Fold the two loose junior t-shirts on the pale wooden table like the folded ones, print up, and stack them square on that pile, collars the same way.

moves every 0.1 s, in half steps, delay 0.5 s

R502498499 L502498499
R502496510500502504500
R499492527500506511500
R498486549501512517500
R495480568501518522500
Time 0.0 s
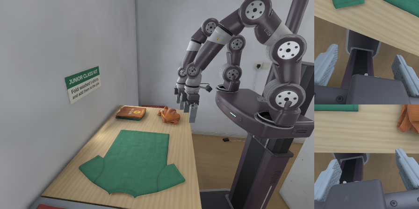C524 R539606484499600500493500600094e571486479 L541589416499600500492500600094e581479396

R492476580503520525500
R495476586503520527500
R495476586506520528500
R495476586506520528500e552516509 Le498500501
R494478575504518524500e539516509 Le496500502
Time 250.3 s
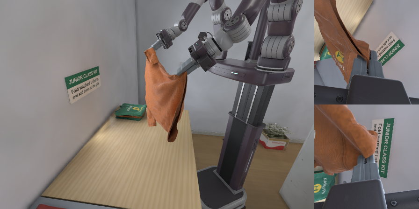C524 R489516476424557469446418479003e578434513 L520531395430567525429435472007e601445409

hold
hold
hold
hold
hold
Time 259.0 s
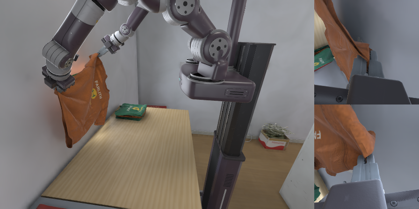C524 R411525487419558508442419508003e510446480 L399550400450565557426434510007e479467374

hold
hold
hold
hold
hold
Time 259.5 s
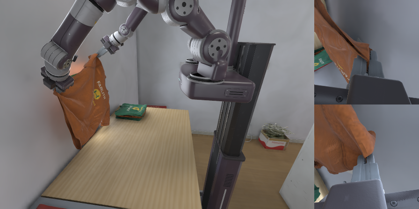C524 R410525487419558508442419508003e509446480 L397550400450565557425434510007e478467374

R503500501 L503500501
R504510500e498514501 L504510500e498516501
R504526500e498532501 L504526500e498532501
R503540501e496544502 L503540501e498544501
R501546502e496546500 L503546501e496548502
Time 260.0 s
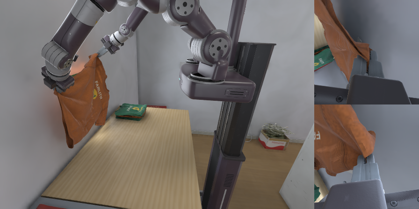C524 R410525487419558508442419508003e509446480 L398550400450565557425434510007e478468374

R503542501e496544502 L501540502e498544501
R503530501e503538501 L503528501e500536500
L504510500
R505498502
hold
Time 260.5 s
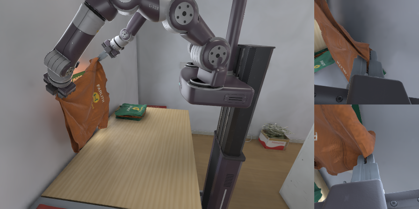C524 R410532487419558508442419508003e509452480 L398557400450565557425434510007e478473374

hold
hold
hold
R513504499499500498500 L513504499
R524510496498500496500 L527510497499500498500
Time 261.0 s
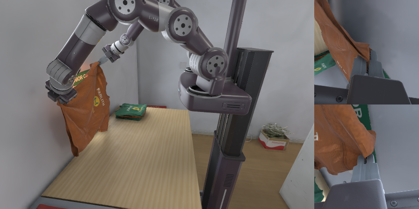C524 R410537487419558508442419508003e509458480 L398562400450565557425434510007e478480374

R537518494499498494500 L541516495498498496500
R545524493499498492500 L553524491499498494500
R550530493500498489500 L554530493499498494500
R548534494499500487500 L552534494499500494500
R546536495499500487500 L550536495501502493500
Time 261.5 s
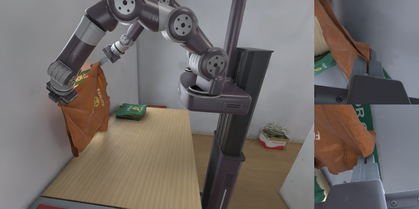C524 R411539487420559508441419508003e509458480 L399564400450565557425434510007e478480374

R548540494497500488500 L549538496503502492500
R548540494497500488500 L547540497503502492500
R549540496499500487500 L547540497501502493500
R547540497499500487500 L547540497501504493500
R545538497499500487500 L547540497501502493500
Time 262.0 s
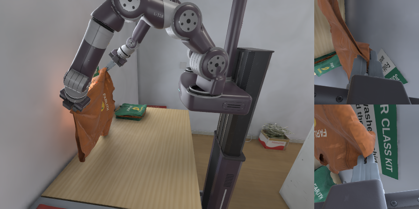C524 R422547485425566507434425508003e512457480 L412571398453568556422438510007e481478372

R547540497500500489500 L546542495501502493500
R546540495498500490500 L546540495501502493500
R546540495498500490500 L547540497502502495500
R547542497500500489500 L547540497502502495500
R547540497500500489500 L545540497501502493500
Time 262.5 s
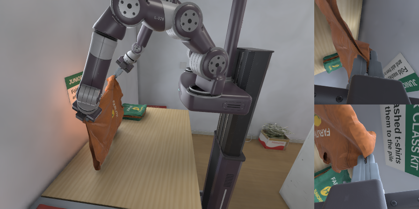C524 R434558484433574505426433509003e512458479 L423583396459570559418443510007e481482369

R546540495498500490500 L545540497503502492500
R544540496498500490500 L547540497504502494500
R544542496500500489500 L544540496502502495500
R546540495500500489500 L544542496502502495500
R546540495498500490500 L544540496502502495500
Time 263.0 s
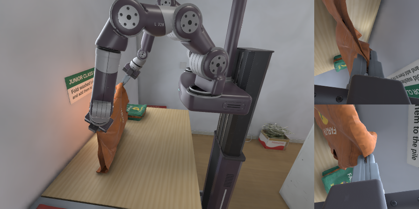C524 R446569482440580505420440510003e511460479 L435594395464571561415448510007e480489366

R544540496498500490500 L547540497502502495500
R547542497498500490500 L547540497502502495500
R547540497498500490500 L547540497503502492500
R547540497498500490500 L544538496503502492500
R544540496500500491500 L544540496501502493500
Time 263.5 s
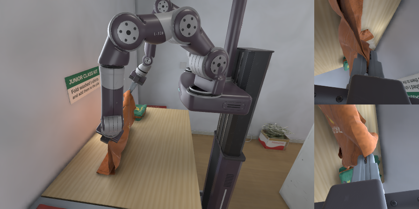C524 R457581481448586504415448511003e507465478 L446606393469571563413452510007e479497361

R546540495500500491500 L545540497501502493500
R546540495498500490500 L547540497501502493500
R547540497498500490500 L544540496501502493500
R545540497498500490500 L545540497503502492500
R544538496498498490500 L544538496503500492500
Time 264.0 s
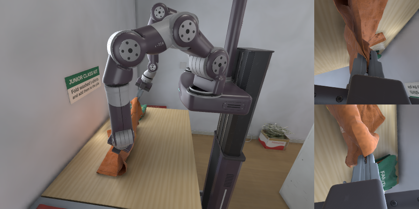C524 R469592479456590502411456511003e503471478 L458617392474571566410458511007e480507356

R538530496499500492500 L538530496502500495500
R526520499500500496500 L526520499500502496500
R516512502 L515510500
hold
R503498501
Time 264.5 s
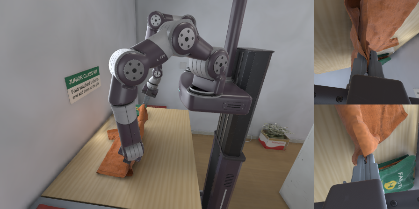C524 R480604478465593501407465512003e498480477 L469629391481571568408464511007e482518351

L501498502
hold
hold
R501496502 L503496501
R501494502 L503494501
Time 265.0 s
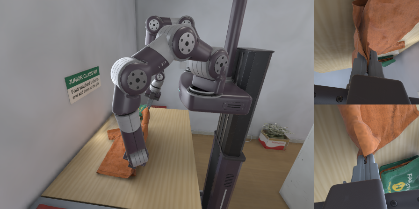C524 R485608477468595501406468511003e496485477 L474633390483571569407466512007e483524349

L503494501
hold
hold
hold
hold
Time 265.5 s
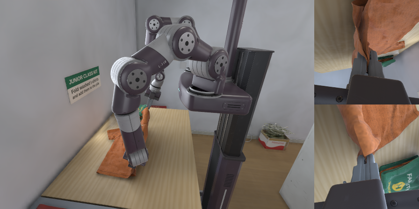C524 R485608477467595501406468511003e496485477 L474633390483571568407466512007e483523349

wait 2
R510504502499500498500 L505502502503494497500
R517512503 L509506500505488491500
R524518505499500498500 L513512499509482485500
R531524506500500496500 L513514499510476482500
R535526504499500494500 L515516500511474480500
R530526504500500496500 L515514500510474478500
R528526505500500496500 L513514501510474478500
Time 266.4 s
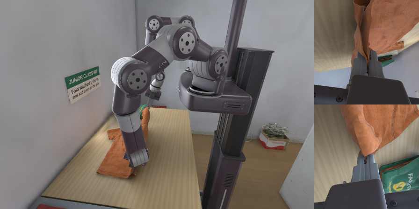C524 R486608478468595501406468512003e496485477 L474633390483570569406468509007e483523349

R525524506498500496500 L511514500510472478500
R519522507498500496500 L511512500511474480500
R516524506499500494500 L511512500511474480500
R511522504 L512512501511474480500
R509522505500500496500 L509510500510474478500
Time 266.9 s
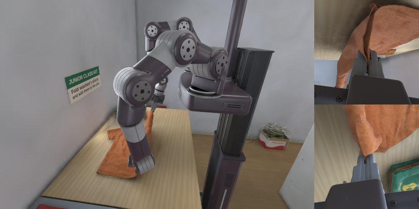C524 R493615478472596501405472511003e494492478 L478637390480567571402486485007e486530345

R505522506500500496500 L506508499510474478500
R505520506498500496500 L507508501511474480500
R505520506498500496500 L507508501511474480500
R507520506500502496500 L509508500510474478500
R505520506500502496500 L506508499510474478500
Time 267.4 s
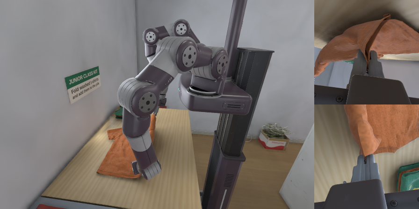C524 R497622480476597500404476512003e492499480 L480641389475564573408508461007e489536342

R503520507 L504508500511474480500
R503520507498500496500 L504508500511474480500
R505518506 L504508500512474477500
R503518507500500496500 L503506501512472477500
R500518509 L501506502511474480500
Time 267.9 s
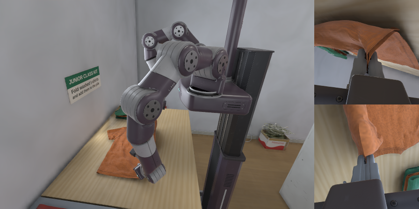C524 R498628481480598500403480512003e491505482 L481644389470562572424530442007e491540340

R495518509499500498500 L501508502511474480500
R490518507499500498500 L498508501510474478500
R488518508 L499506503510474478500
R484516507499500498500 L499506503511474480500
R482516508 L498506501511474480500
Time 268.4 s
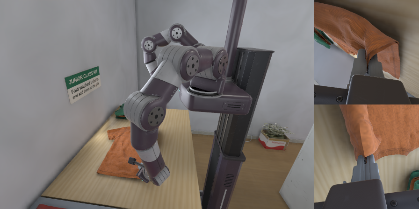C524 R498634483484599499402484513003e490510485 L482646389465561571448551431007e493543338

R477518508501500497500 L498506501510474478500
R477518508 L499506503510474478500
R476516506499500498500 L497506503511474480500
R479512507499500498500 L497504503508480483500
R485508507 L498502501506486489500
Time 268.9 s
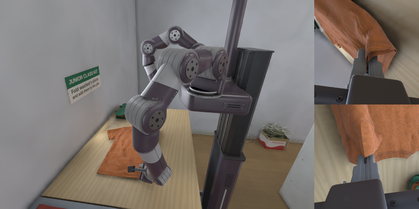C524 R494639484485599499402486513003e489514487 L481648389460561568477565428007e494546339

L500500500504492494500
R498500501500500500500
hold
hold
hold
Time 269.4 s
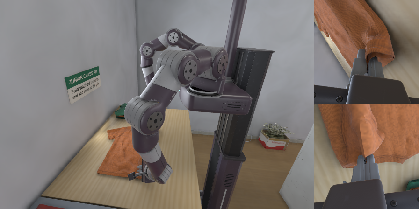C524 R488643486488599499402488513003e488517488 L480650389457563565505573432007e493548340

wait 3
R503498501
hold
L501498502500498500500
R495500502 L501498502501496497500
R486500504 L501500502502494495500
R478504505 L500500500505490491500
R470508507 L498502501508486490500
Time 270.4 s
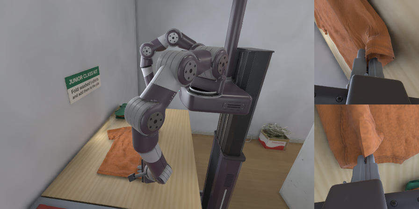C524 R487643486488599499401488513003e487518488 L480650389457563565508574433007e493548340

R471512509 L498504501509484487500
R473516508 L499506503509482487500
R479520507498498501500 L499506503508482488500
R485526507 L498506501508484488500
R494528505 L500504500507488490500
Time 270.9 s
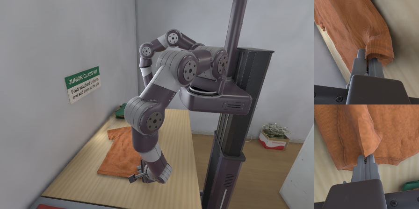C524 R483644487488599499401488512003e487518488 L479651389456563564516576436007e493548341

R503528503 L503504501506490493500
R509522500 L504504500
R512514501 L504502500501498497500
R507506501 L503500501
R504502500
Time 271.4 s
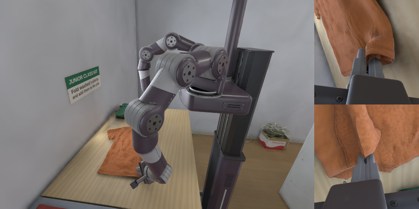C524 R477650489488599498401488512003e486523490 L478653389454563562534578447007e493550342

hold
hold
hold
hold
R496498502500500500514 L499496498500498500511
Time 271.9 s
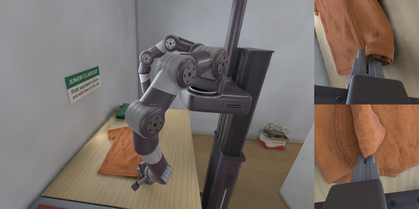C524 R478655489488599498401488512003e487528490 L479654389453563562538578450007e493551342

R488498503500500500523 L493494494500498500514
R486498504 L484494490
R487498506500500500503 L476496487
R490496507 L474496486
R493494510 L473496484
R495492513 L473498484
R496488515 L473496484
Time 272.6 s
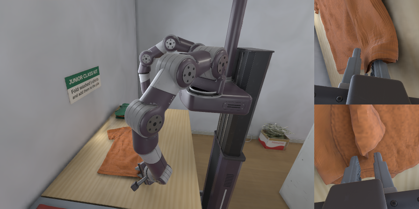C524 R477655489488599498401488512026e486529490 L477653389453563562538578450021e493551342

R497482517 L476492485
R497476519 L478490486
R499472518 L482486489
R499470513 L485482491
R500470509 L486478493
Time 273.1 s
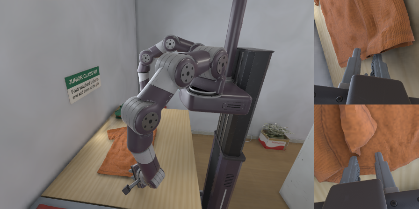C524 R474654491488599498401488512029e486528492 L470653384453563562538578450021e490549342

R500468504 L486474493500500500503
R501468502 L487472495
R500468500 L487470495
R500470500 L492470497
R503472501 L493470499
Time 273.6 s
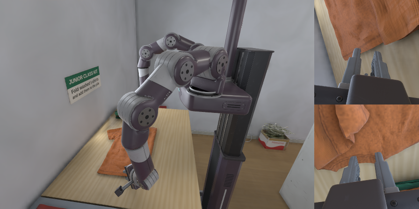C524 R473647495488599498401488512029e486522495 L464649381453563562538578450021e488545341

R503478501 L496474500
R503486501 L498480501
R501492502
L500496500
hold
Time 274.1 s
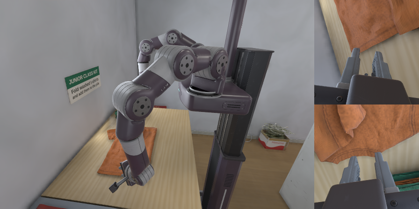C524 R473639496488599498401488512029e487513495 L461642380453563562539577450024e486538341

hold
R504500494500500500503 L499496503495506502500
R503500488500500500504 L497492503489512505500
R505500482502500499500 L495488504483520506500
R506502480 L492488506478524505503
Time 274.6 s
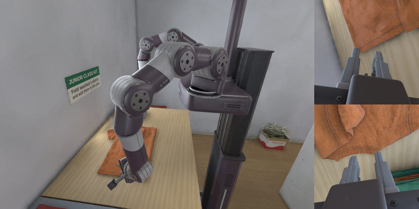C524 R473636496488599498401488512029e487510495 L460639379453563562538577450024e485534341

R505504476501502497500 L490486507476528506500
R507504477501502497503 L492484506476528506500
R507504477 L492484506475528507500
R506504480 L493486508475526507500
R504506480501500497500 L492484506474526505500
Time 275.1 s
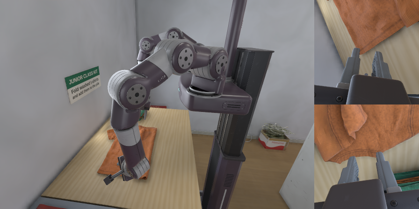C524 R473636493489599499401489512033e487510493 L458637380458568560530573439024e483531343

R505506482501500497503 L490484507476528504500
R505506482501500497500 L490484507476528506500
R504506485 L489484505476528506500
R502506486 L492482506476526506500
R503506488501500497500e490508487 L492482506476528506500
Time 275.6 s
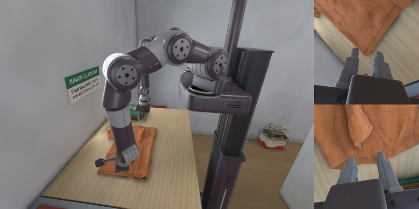C524 R474638486490600500401490512036e486512487 L456634382467579553508558419027e478521350

R504506489e488508488 L492482506480530505500e496484520
R504508489499500498503 L490482507483532501503
R502508490 L491480509483532501500
R502508490 L489478509484534503500
R504510489 L491480509485534500500
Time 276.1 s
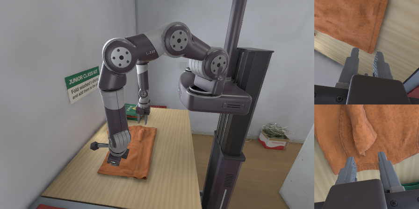C524 R474640482492600501401492513039e486514482 L452630383475588541483538409027e474512360

R502512490500500500500 L490478507485534500500
R501512493 L491478509485534500500
R501510493499500498500 L491480509485534500500
R502510495 L493480508485532500500
R502512495 L493478508486532502500
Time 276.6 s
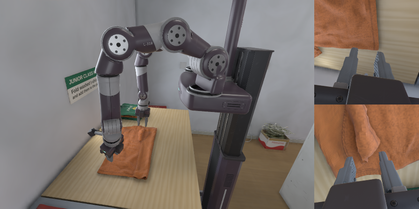C524 R475643479494600501401494513042e484516479 L449625385484593533455522414030e473504368

R505512496499500498500 L493478508486534502500
R503510497 L494480507486534502503
R502510499 L494482507487534501500
R502512499 L496482506489536500500
R502512499 L496480506491536500500
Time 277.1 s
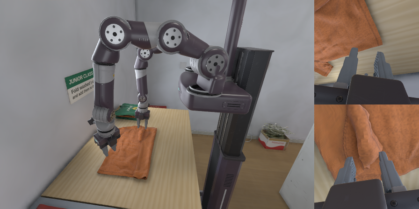C524 R475646477495600500401495513042e484519477 L446620387492597522430510429030e470498375

R502512499 L496480506493536499500
R504512500 L497482508493536499500
R503512501 L496482506492538501500
R503512501502500499500 L496480506492536501500
R503512501 L496480506492536501500
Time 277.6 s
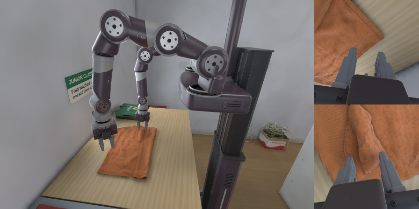C524 R475650476496600500401496513042e484523476 L444615389496599512411502454033e469493381

R502512499 L496482506492536501500
R504512498 L498484505493534499500
R504508500 L500486504493528499500
R503506501499500498500 L501488502496520500500
L501492502498512501500
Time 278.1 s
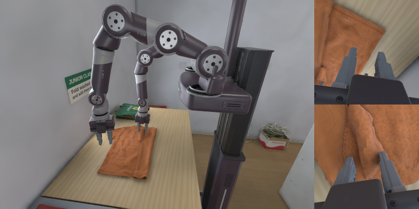C524 R475653476496600501401496513042e484527476 L442610390499600506401500486033e470489386

hold
hold
hold
hold
R503500501
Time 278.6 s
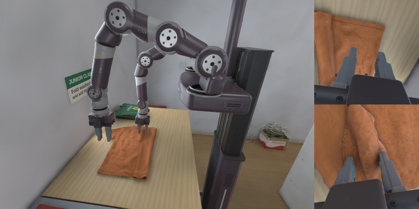C524 R475656476497600501401497513042e484530476 L441606391500600500401500512033e472487389

R503502501
hold
R502500499
R502502499
R500502500
R498500501
R496500502499500503506
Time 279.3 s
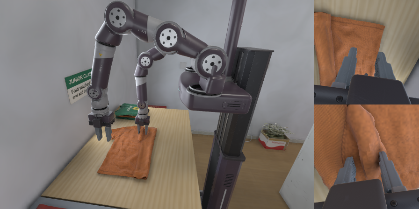C524 R475657476497600501401497513042e484530476 L441606391499600500401499513033e472487389

R495502502
R495502502500500500506
R496500502
R496500500500500500506
R496500500
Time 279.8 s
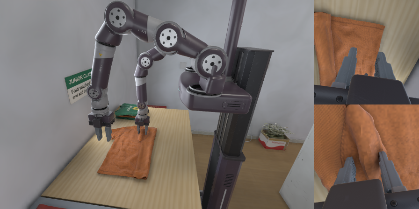C524 R475657476497600501401497513044e484531476 L441606391499600500401499513033e472487389

R496502500500500500505
R495502502
R495500502500500500506
R496500502
R496500500500500500506
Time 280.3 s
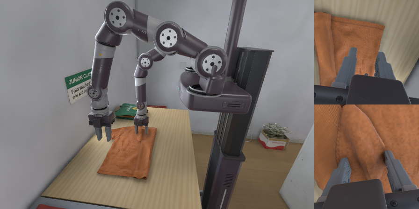C524 R473658476497600500401497513060e484532476 L441606391499600500401499513033e472487389

R496502500
R496502502501500502505
hold
R502500499
R502502499
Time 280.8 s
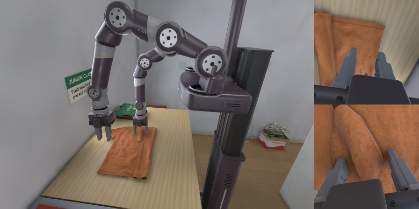C524 R471659476497600500401497513077e484533476 L441606391499600500401499513033e472487389

hold
hold
R503492501
R503484501500498500497
R505474502
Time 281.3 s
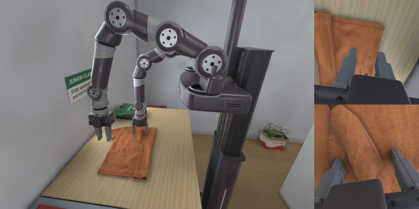C524 R470659476497600500401497513082e483533476 L441606391499600500401499513033e472487389

R509466505501500502484
R511466506
R517468508501500502481
R522472510
R527480512500500500476
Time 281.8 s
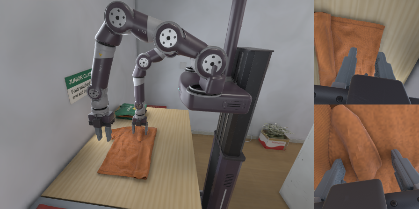C524 R470657476497600500401497512079e482532476 L441606391500600500401500513033e472487389

R532490512498500501500
R534498511499500503488
R527510507
R520522504
R512530503
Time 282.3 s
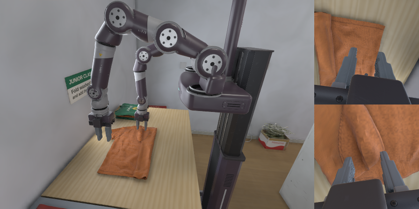C524 R474649478495600501401495512032e482523478 L441606391500600500401500513033e472487389

R505532502
R503526501
R500518500
R500508500
R502502499
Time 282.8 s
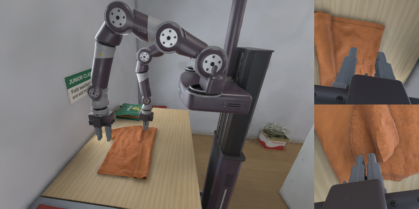C524 R481652481494600501401494512008e483525480 L441606391499600500401499513033e472487389

hold
hold
hold
hold
R503500501
